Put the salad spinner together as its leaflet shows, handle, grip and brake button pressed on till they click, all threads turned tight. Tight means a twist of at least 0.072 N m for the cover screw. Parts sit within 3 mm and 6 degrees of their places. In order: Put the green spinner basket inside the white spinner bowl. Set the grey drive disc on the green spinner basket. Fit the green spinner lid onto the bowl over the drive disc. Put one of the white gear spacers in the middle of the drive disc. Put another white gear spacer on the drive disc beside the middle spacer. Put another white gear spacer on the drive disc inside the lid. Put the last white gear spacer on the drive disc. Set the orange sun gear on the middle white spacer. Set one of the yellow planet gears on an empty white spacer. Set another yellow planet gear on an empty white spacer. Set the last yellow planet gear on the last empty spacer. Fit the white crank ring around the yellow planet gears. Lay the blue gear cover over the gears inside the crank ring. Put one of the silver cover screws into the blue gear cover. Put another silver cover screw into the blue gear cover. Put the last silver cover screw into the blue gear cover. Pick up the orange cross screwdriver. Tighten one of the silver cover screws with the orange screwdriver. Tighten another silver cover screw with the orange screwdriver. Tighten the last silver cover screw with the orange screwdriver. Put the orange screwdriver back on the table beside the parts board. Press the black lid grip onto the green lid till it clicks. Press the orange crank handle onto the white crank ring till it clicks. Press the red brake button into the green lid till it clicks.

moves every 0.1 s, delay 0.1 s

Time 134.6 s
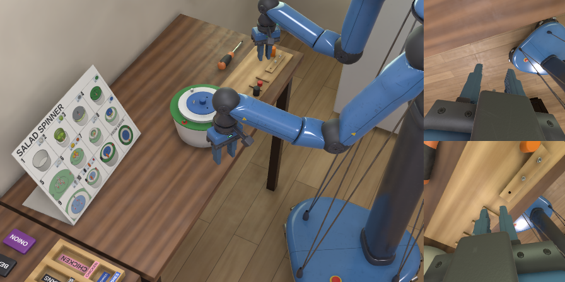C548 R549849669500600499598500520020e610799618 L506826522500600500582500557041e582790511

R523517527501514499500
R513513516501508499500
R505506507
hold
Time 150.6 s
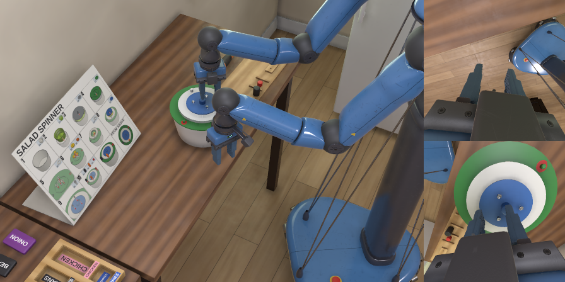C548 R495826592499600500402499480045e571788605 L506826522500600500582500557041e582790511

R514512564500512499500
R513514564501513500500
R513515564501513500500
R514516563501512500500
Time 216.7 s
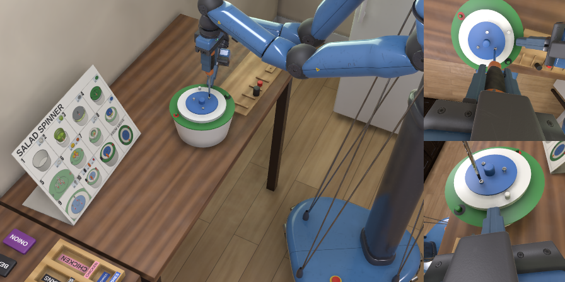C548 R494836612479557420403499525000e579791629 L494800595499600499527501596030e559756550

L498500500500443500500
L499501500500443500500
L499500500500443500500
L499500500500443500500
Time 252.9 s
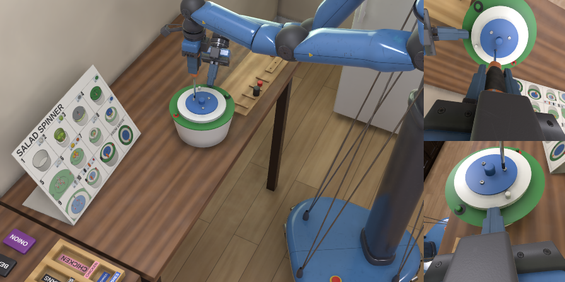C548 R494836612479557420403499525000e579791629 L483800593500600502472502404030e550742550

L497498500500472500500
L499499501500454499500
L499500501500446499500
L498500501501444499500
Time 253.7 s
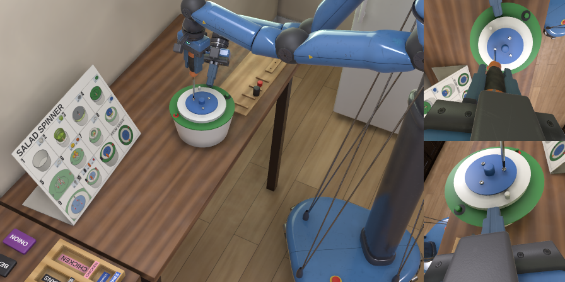C548 R494836612479557420403499525000e579791629 L482800593498600502588503453030e551742550

L499501500500443499500
L499501500500443499500
L499500500501443499500
L499500499501443499500
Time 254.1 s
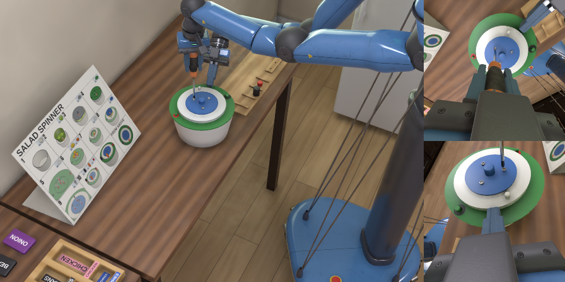C548 R494836612479557420403499525000e579791629 L482800593498600501593502537030e551742550

L499500499501443499500
L499500499501443500500
L499501499501444500500
L500501500501444499500
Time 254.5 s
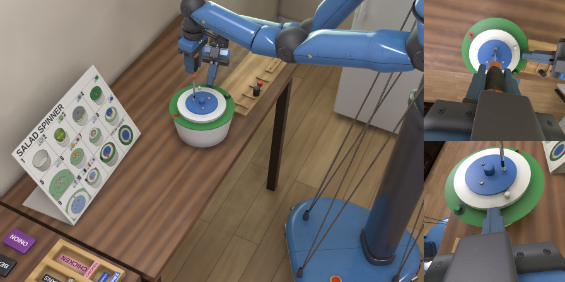C548 R494836612479557420403499525000e579791629 L482800592497600501532500595030e551743550

L500500500501443499500
L500500500501443499500
L500500500501443499500
L500500501501443499500
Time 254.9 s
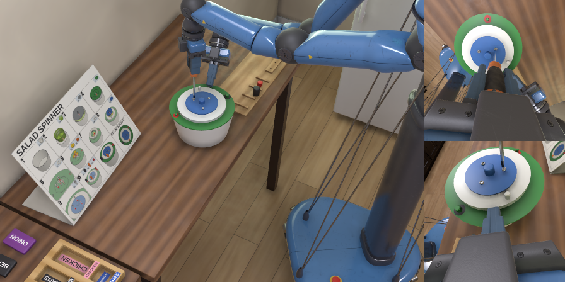C548 R494836612479557420403499525000e579791629 L482800592498600500449499586030e551742550

L500500501501443499500
L500501501501447499500
L499504501500467500500
L499508500500493500500
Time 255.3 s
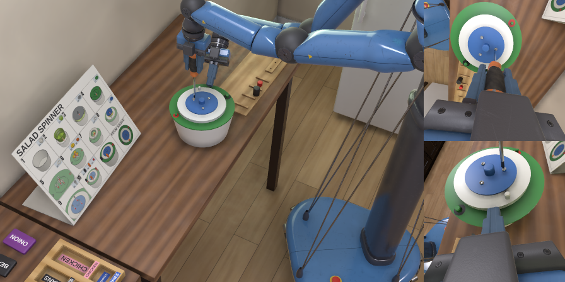C548 R494836612479557420403499525000e579791629 L482800592499600501403499524030e551742550

L499506500500523500500
L499505500499546500500
L499505500499556500500
L499504500499558500500
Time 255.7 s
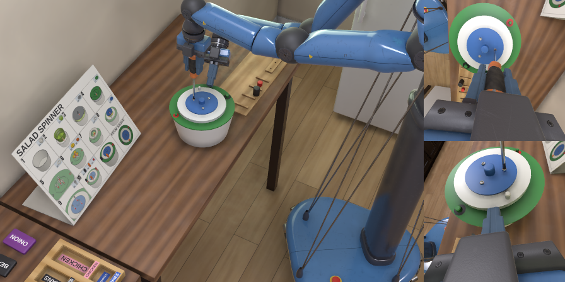C548 R494836612479557420403499525000e579791629 L482801592498600500421498561030e551742550

L499504500499558500500
L499504500498558500500
L499504501498559500500
L499504501498559500500
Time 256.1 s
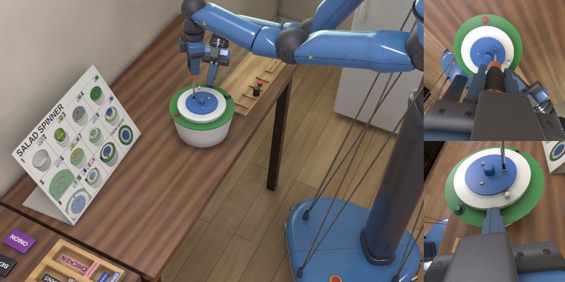C548 R494836612479557420403499525000e579791629 L482801592497600501485499599030e551743550

L499504500499558500500
L499504500499558499500
L499504501498559500500
L500504501498558500500
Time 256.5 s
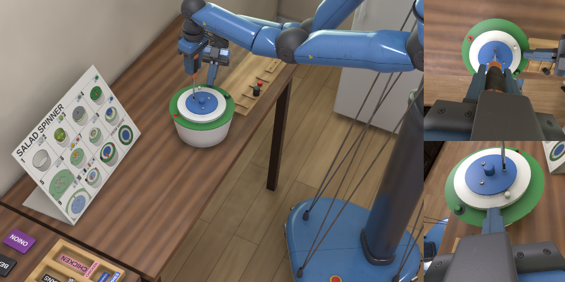C548 R494836612479557420403499525000e579791629 L481801593497600501574501567030e550742550

L500504500499558500500
L500504500499559500500
L500504500499559500500
L500504500499559501500
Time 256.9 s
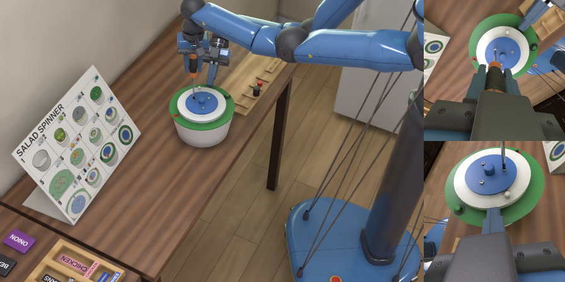C548 R494836612479557420403499525000e579791629 L481801593498600502599502486030e550742550

L500504500499558501500
L500504500498558501500
L500504500498559501500
L500504500499558501500
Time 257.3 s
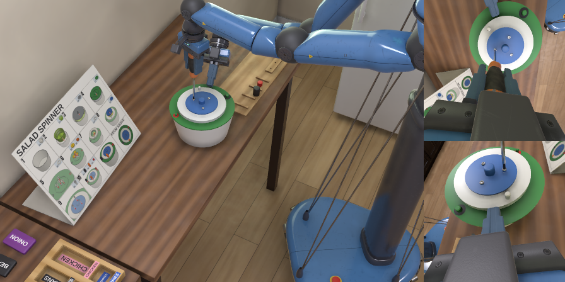C548 R494836612479557420403499525000e579791629 L482801593498600502553503415030e550742550

L500504499499558500500
L500504499499555500500
L500504500499534500500
L499504500500512500500
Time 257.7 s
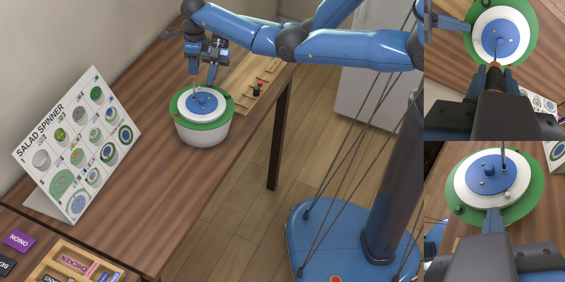C548 R494836612479557420403499525000e579791629 L482801593499600502476501403030e550742550

hold
hold
L499500500500498500500
L499496500500491500500
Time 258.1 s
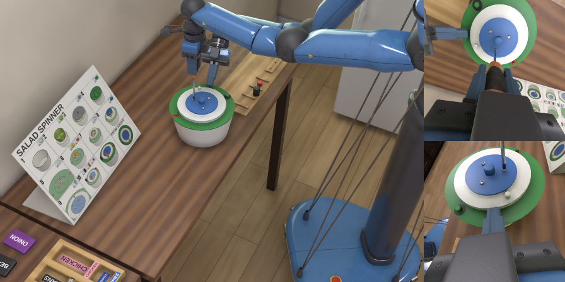C548 R494836612479557420403499525000e579791629 L482801593499600502472501404030e550742550

L499496501500472499500
L499498501500454499500
L498499501501446499500
L498500501501443499500
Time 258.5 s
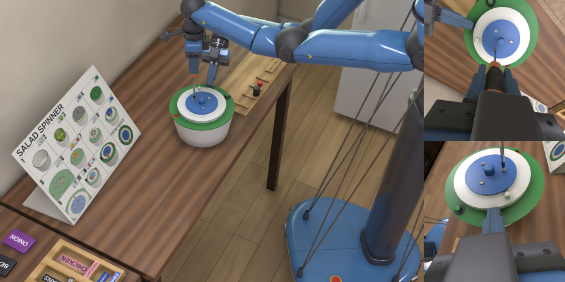C548 R494836612479557420403499525000e579791629 L482800593499600502522502402030e551742550

L498500500501443499500
L498500500501443500500
L498500500500443499500
L498501500501443499500
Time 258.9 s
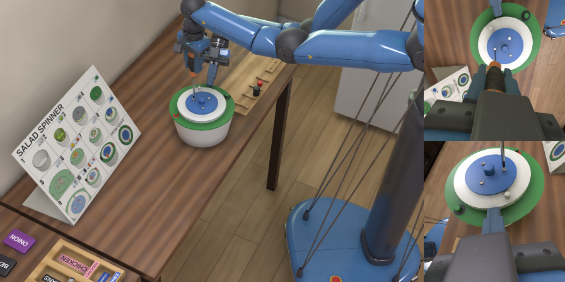C548 R494836612479557420403499525000e579791629 L482800593498600502589503454030e551742550

L498500500501443499500
L499501499501443499500
L499499500501444499500
L499501500501443499500
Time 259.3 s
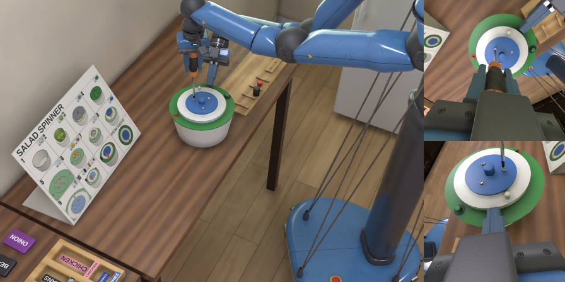C548 R494836612479557420403499525000e579791629 L481800593498600501593502537030e551742550

L499500500500443499500
L499500499500443499500
L500500499501443500500
L500501499501444500500
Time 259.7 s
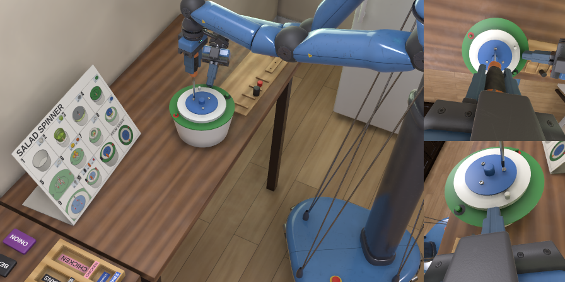C548 R494836612479557420403499525000e579791629 L481800592498600500532500595030e551742550

L500501500501444499500
L500500500501443499500
L500500500501443499500
L500500500501443499500
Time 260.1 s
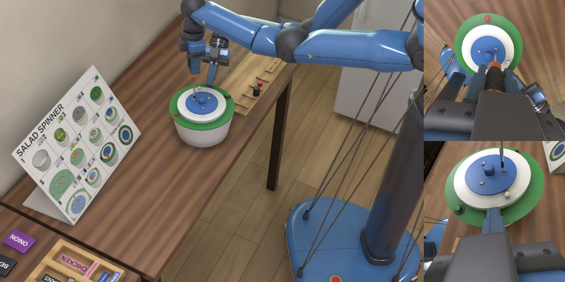C548 R494836612479557420403499525000e579791629 L482800592498600500449499586030e551742550

L499500501501443499500
L499501501501447500500
L500504501500467500500
L500508500500493500500
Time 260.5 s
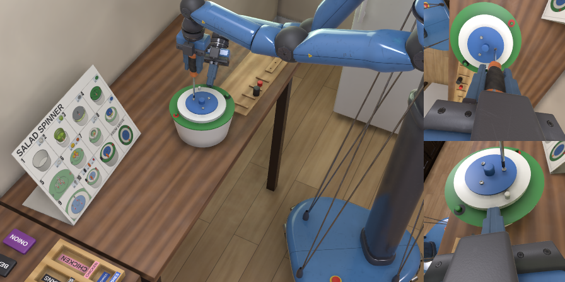C548 R494836612479557420403499525000e579791629 L482800592499600500405499530030e550742550

L499506500500523500500
L499504500499546500500
L499504500499556500500
L498504500499558500500
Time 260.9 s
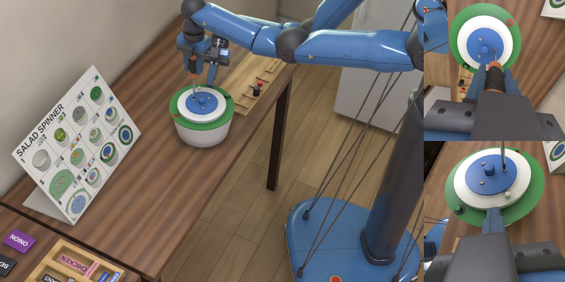C548 R494836612479557420403499525000e579791629 L482801592498600500421498561030e551742550

L498504500499558500500
L499504501498558500500
L499504501498559500500
L499504500499559500500
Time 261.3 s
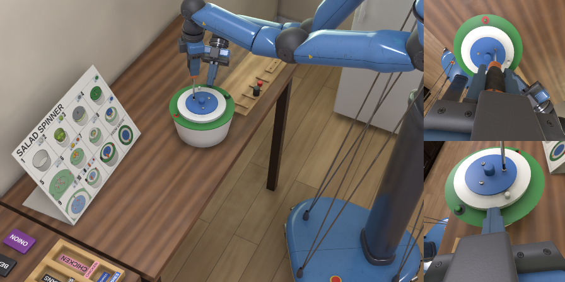C548 R494836612479557420403499525000e579791629 L482801592497600500485499599030e551742550

L499504500499558500500
L499504501499558500500
L500504501498559500500
L500504501498559500500
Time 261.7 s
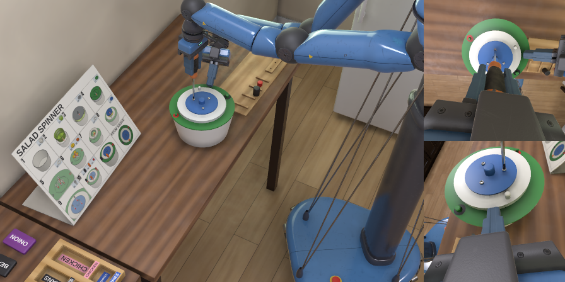C548 R494836612479557420403499525000e579791629 L481801593497600501574501567030e551742550

L500504500499559500500
L500504500499559500500
L500504500499558500500
L500504500498558501500
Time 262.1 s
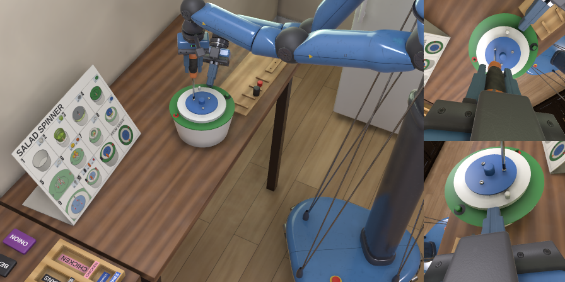C548 R494836612479557420403499525000e579791629 L481801593498600502599502486030e550742550

L500504500498559501500
L500504500499558501500
L500504500499559500500
L500504500499559500500
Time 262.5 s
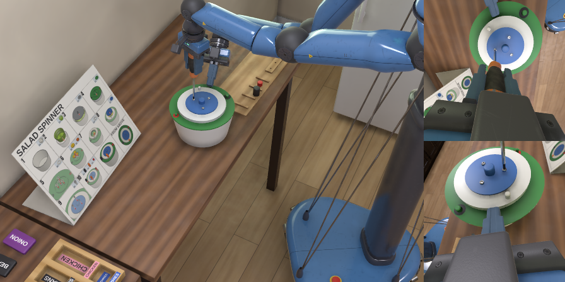C548 R494836612479557420403499525000e579791629 L482802593498600502553503416030e550742550

L500504499499558501500
L500504499499554501500
L500504500499535500500
L499504500
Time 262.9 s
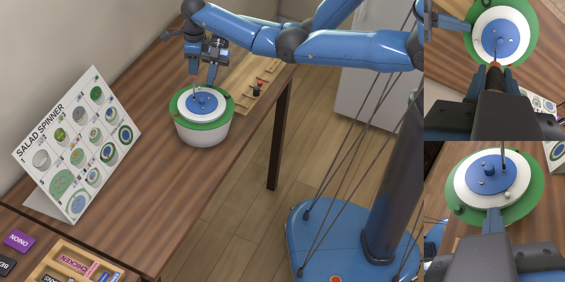C548 R494836612479557420403499525000e579791629 L482802593499600502477501403030e550742550

hold
hold
L499500500500498500500
L499496500500491500500
